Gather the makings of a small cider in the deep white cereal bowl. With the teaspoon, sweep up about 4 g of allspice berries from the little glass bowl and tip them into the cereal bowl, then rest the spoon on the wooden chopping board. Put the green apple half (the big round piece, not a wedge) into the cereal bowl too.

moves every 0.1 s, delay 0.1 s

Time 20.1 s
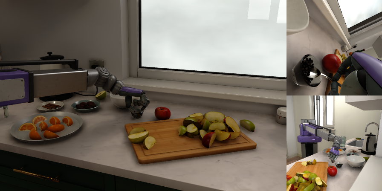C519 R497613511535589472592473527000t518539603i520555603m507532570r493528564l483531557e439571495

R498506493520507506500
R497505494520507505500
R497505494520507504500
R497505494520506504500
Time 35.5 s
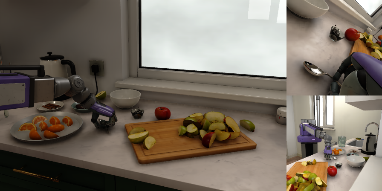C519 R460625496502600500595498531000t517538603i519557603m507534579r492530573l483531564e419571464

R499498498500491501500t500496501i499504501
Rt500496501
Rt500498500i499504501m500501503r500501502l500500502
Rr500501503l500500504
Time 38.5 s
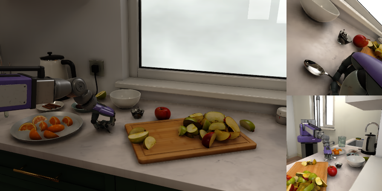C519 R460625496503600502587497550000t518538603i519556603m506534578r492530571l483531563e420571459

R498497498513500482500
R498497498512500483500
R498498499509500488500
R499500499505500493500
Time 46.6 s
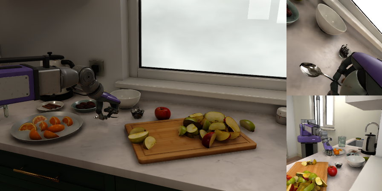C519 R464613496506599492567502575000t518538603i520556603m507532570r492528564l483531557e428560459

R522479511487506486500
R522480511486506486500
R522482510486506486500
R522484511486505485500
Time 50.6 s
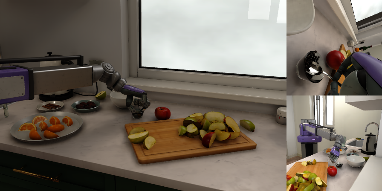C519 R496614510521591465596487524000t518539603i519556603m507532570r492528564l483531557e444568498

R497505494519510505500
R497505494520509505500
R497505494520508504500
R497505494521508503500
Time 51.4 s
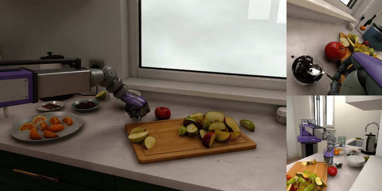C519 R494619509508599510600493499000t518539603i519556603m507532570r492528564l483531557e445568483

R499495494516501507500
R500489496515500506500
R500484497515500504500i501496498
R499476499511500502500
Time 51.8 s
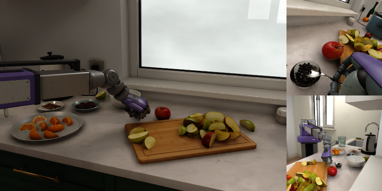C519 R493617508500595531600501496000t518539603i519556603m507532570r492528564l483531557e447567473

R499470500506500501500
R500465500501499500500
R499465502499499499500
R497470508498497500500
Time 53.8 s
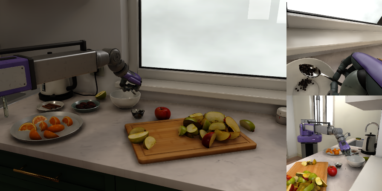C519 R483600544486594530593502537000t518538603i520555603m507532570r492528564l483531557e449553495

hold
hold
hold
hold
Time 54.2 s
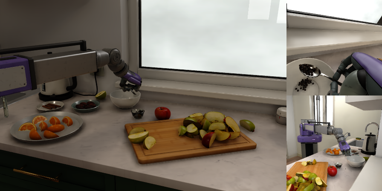C519 R483600544486594531593502537000t518538603i520555603m507532570r492528564l483531557e449553495

hold
hold
hold
hold
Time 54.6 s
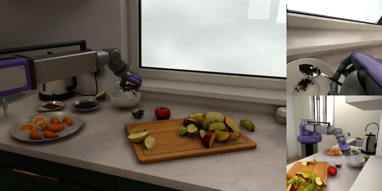C519 R483600544486594531593502537000t518538603i520555603m507532570r492528564l483531557e449553495

hold
hold
hold
R500499499498498498500
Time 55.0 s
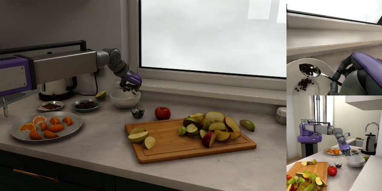C519 R483600544486594531593502537000t518538603i520555603m507532570r492528564l483531557e449553495

R501500499496495497500
R502501499493490494500
R503502498491487492500
R503502499489485490500
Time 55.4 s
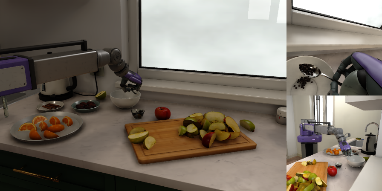C519 R484601544489597524589499545000t518538603i520555603m507532570r492528564l483531557e450553496

R502502500489485490500
R501502501489484490500
R501502502489484490500
R500502503488485490500
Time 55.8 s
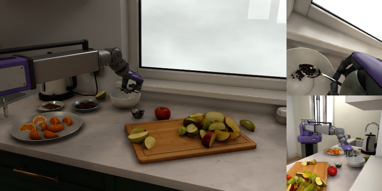C519 R485603544499600508578496562000t518538603i520555603m507532570r492528564l483531557e450553499

R499502503488487489500
R497501503488490488500
R496499503488494486500
R495497503488497484500
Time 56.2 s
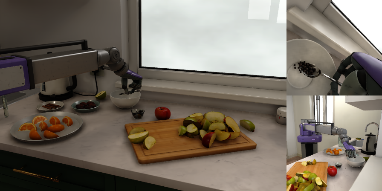C519 R485604545514599493566496575000t518538603i520555603m507532570r492528564l483531557e448554504

R494497503487499483500
R493497503487500482500
R492497504487501482500
R492497504488501482500
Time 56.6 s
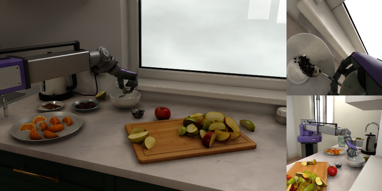C519 R484603546535591477564494576000t518538603i520555603m507532570r492528564l483531557e439556511

R491497505488500482500
R492496504487500482500
R492495504487500482500
R492496504487500482500
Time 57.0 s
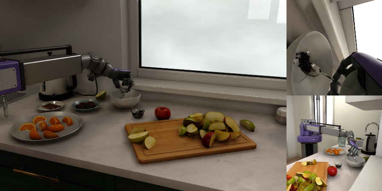C519 R482601547555575464563491577000t518538603i520555603m507532570r492528564l483531557e428561518

R492496504488500483500
R494489502489501485500
R496480499491501488500
R500472494493501491500
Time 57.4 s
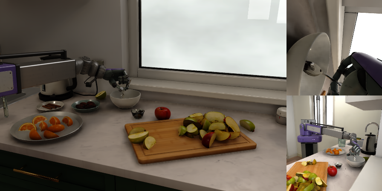C519 R480597548570554453561490579000t518538603i520555603m507532570r492528564l483531557e419567525

R504467488495501493500
R510468479496504495500
R515475471497508496500
R521485462498512497500
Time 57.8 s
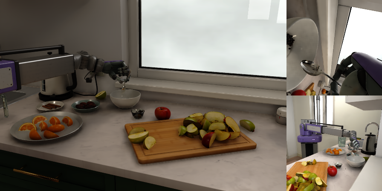C519 R482586543572546448563490577000t518538603i520555603m507532570r492528564l483531557e419562524

R525493457499514498500
R527501454499515499500
R526508455498515499500
R524515457498514499500
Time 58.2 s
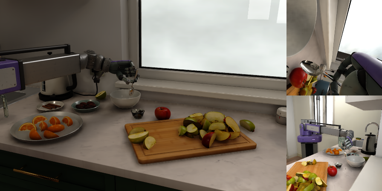C519 R491585527562544435575490565000t518538603i520555603m507532570r492528564l483531557e427560518

R521519462499511499500
R516519469499509499500
R511513478499506499500
R506507488
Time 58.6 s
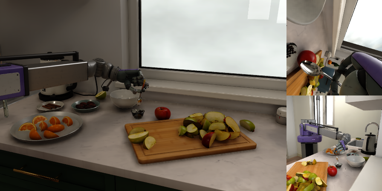C519 R499592514553542426583490554000t518538603i520555603m507532570r492528564l483531557e436567513

hold
hold
hold
hold
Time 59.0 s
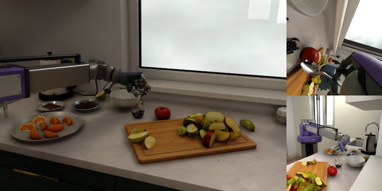C519 R500593512552541425584490553000t518538603i520555603m507532570r492528564l483531557e437569512

hold
R499502500500500499500
R499507501499499497500
R499515502497497495500
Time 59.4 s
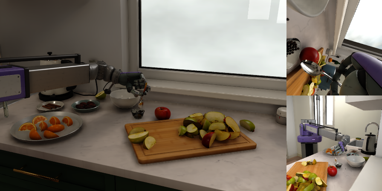C519 R500594512552541425584489553000t518538603i520555603m507532570r492528564l483531557e437569512

R499520503495497494500
R498522503495499495500
R497519503497502496500
R497513502503501500500
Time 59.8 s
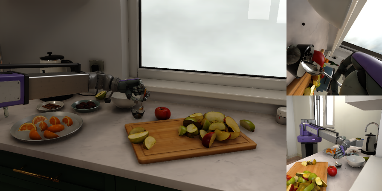C519 R500601514557533424582486555000t518538603i520555603m507532570r492528564l483531557e436579513

R497508501510498504500
R498505499516497507500
R498504497518499509500
R499504497519502510500
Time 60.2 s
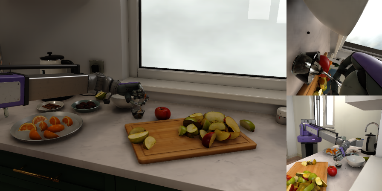C519 R499605514555545430582483554000t518538603i520555603m507532570r492528564l483531557e435580512

R499505496519505510500
R499506494520507509500
R499505492520508509500
R499505491519508508500
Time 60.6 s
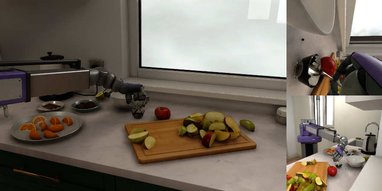C519 R498609513542571443589482543000t518538603i520555603m507532570r492528564l483531557e439572506

R499506492519509508500
R498507492519509507500
R498506492519509506500
R497505492519509505500
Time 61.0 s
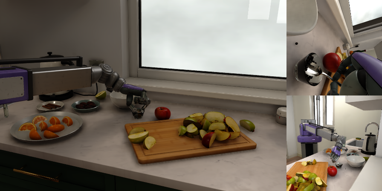C519 R497612511530585456594482529000t518538603i520555603m507532570r492528564l483531557e442570502

R497505493520510505500
R497505493520510505500
R496506494519509506500
R496505494519509506500
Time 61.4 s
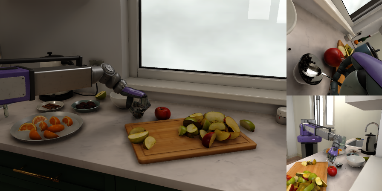C519 R496615510520595476598483513000t518538603i520555603m507532570r492528564l483531557e443568495

R496505494519509507500
R496504494520509506500
R496505495520507506500
R498504494520504504500
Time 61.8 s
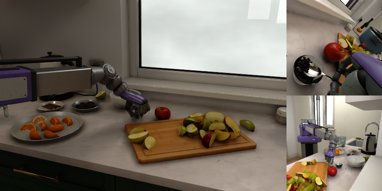C519 R494618509509600503600492496000t518538603i520555603m507532570r492528564l483531557e445567485

R500502493520501502500
R500498493519500501500
R500494494517500501500
R499489496516500501500
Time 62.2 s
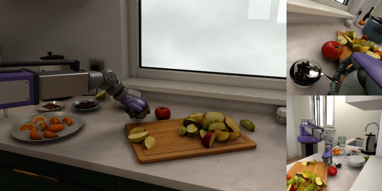C519 R494618508506597524600495494000t518538603i520555603m507532570r492528564l483531557e445569477

R499484497515500501500
R499476499511500500500
R499469500
R500465501501499500500
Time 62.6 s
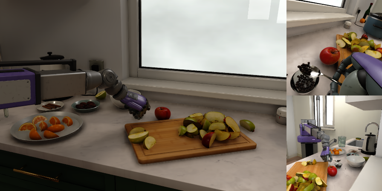C519 R494612508505591540600497493000t518538603i520555603m507532570r492528564l483531557e445566469

R499465502498499500500
R497471508498496500500
R494479517498494500500
R492489526499490500500
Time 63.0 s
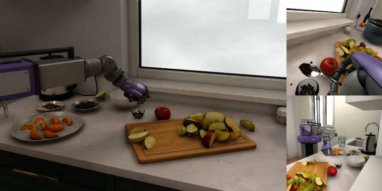C519 R493600510504592539600497496000t518538603i520555603m507532570r492528564l483531557e445556470

R491494534499488499500
R490499538499487499500
R489501540500487500500
R488502541500486500500
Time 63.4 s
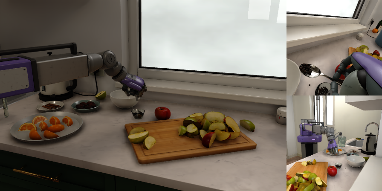C519 R489598523499593537599497511000t518538603i520555603m507532570r492528564l483531557e445553478

R488502540500486500500
R489501537500487500500
R491501532500489500500
R494500524501492500500
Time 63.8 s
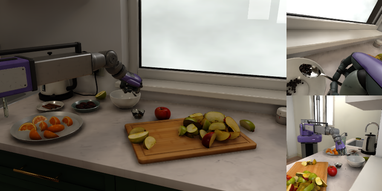C519 R485600539492593535596497529000t518538603i520555603m507532570r492528564l483531557e446554489

R495499515501495500500
R497499507
hold
hold
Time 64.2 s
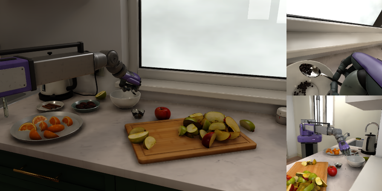C519 R483600544490593535594497534000t518538603i520555603m507532570r492528564l483531557e447555494

hold
hold
R499498499
hold
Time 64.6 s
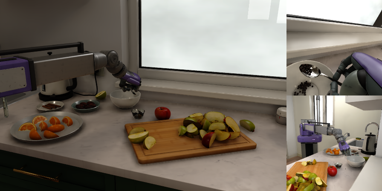C519 R483600544490593535594497534000t518538603i520555603m507532570r492528564l483531557e447555494

hold
hold
hold
hold
